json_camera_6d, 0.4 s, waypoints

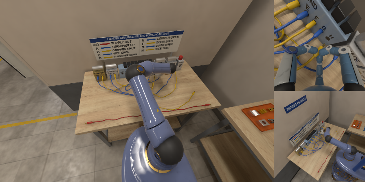R 149 -165 937, -32 -5 95, 85 -46 26, 8, tips 0 -14 132, 6 4 129, -12 7 133. Base. Head -12 52. Camera 708, 0 -62 -79
{"arm": {"position": [0.149, -0.165, 0.937], "rotation": [-0.418, -0.889, -0.187, 0.851, -0.455, 0.263], "gripper": 0.008, "thumb": [0.000, -0.014, 0.132], "index": [0.006, 0.004, 0.129], "middle": [-0.012, 0.007, 0.133]}, "base": [0.000, 0.000, 0.000], "head": [-0.209, 0.907]}

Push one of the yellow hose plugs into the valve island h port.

{"arm": {"position": [0.146, -0.164, 0.944], "rotation": [-0.426, -0.886, -0.184, 0.843, -0.462, 0.274], "gripper": 0.000, "thumb": [-0.001, -0.003, 0.123], "index": [0.009, 0.005, 0.133], "middle": [0.001, -0.007, 0.117]}, "base": [0.000, 0.000, 0.000], "head": [-0.209, 0.906]}
